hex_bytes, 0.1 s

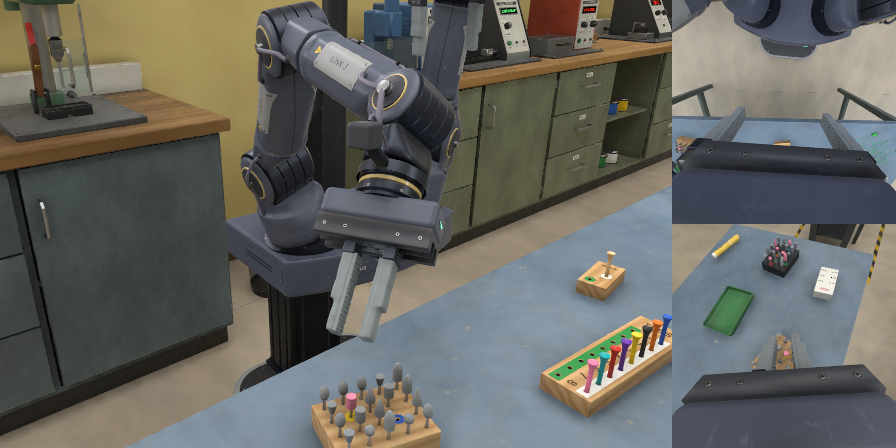R 16 292 457, -27 71 -65, -92 0 38, 20. L 178 113 1000, 0 100 0, 81 0 59, 110. Camera 420, 0 39 92, 100 0 0

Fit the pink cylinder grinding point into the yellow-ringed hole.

8587FC7A6800800800D22800800800800800800000
